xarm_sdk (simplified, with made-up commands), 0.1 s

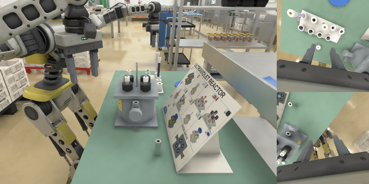R 356 -310 331, 0 0 -100, -43 -90 0, 58. L 398 389 279, 0 -1 -100, 40 -92 1, 42. Base. Camera 641 -725 523, -26 85 -45, 96 29 1
right.set_servo_cartesian([355.8, -309.6, 331.0, -179.9, 0.2, -25.4])
right.set_gripper_position(448)
left.set_servo_cartesian([398.1, 389.3, 278.8, 179.4, 0.2, 23.7])
left.set_gripper_position(327)
base.move(0.0, 0.0, 0.0)

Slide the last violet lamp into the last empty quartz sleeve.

right.set_servo_cartesian([355.9, -309.6, 331.0, -179.9, 0.2, -25.4])
left.set_servo_cartesian([403.8, 450.5, 263.8, 180.0, -0.2, 23.2])
